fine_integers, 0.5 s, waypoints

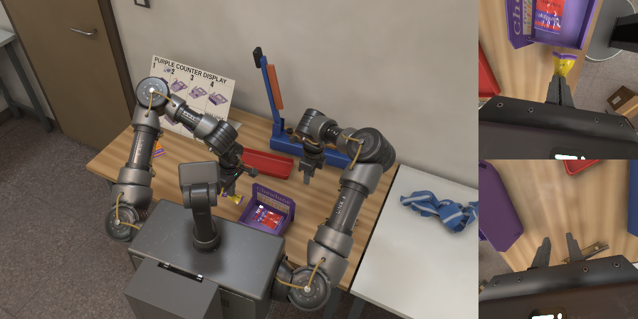R 560 -138 131, 0 0 -100, 99 -16 0, 31. L 403 98 125, 0 0 -100, -98 20 0, 2. Base. Camera -423 -307 1244, 63 28 -72, 38 -92 -3
55980,-13786,13117,-23900,-20351,-4,3052,40285,9849,12490,-19851,24299,27,189,0,0,0

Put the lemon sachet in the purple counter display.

55986,-13822,13103,-23913,-20360,-14,3052,38011,-2828,11365,-20327,23919,58,352,20,0,3
